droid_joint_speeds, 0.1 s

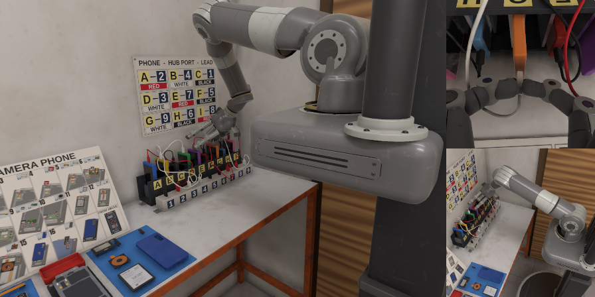R joints 3 69 -45 85 -53 -57 6, 761 -315 958, 65 3 -76, 4 100 7, 2, tips 0 -14 156, 30 126 156, 0 10 159, -30 126 155. Torso joints 905. Base. Camera -153 535 1267, 68 -68 -27, -72 -70 -4

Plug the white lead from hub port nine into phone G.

[0.00, 0.01, 0.01, -0.01, 0.01, 0.00, -0.01, 1.00, 0.000, 0.000, 0.000, 0.000, 0.000, 0.000, 0.000, 0.000, 0.000, 0.000, 0.000, 0.000, 0.000, 0.000, 0.000, 0.00]
